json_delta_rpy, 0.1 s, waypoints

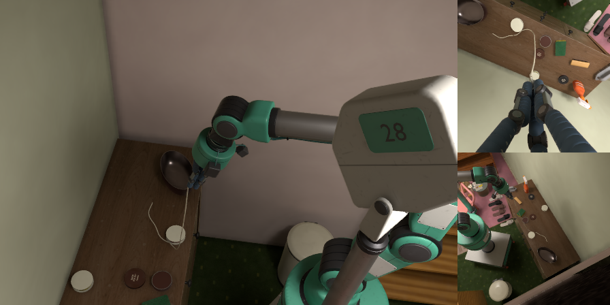R 457 212 1382, 25 14 -96, -94 -21 -28, 4. Camera -114 807 2440, 41 -53 -74, -73 -68 8

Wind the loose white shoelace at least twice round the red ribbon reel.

{"arm": {"position": {"x": -25.1, "y": -78.6, "z": -15.7}, "rotation": {"roll": -0.4, "pitch": 0.5, "yaw": -0.1}, "grip": 0.00}}
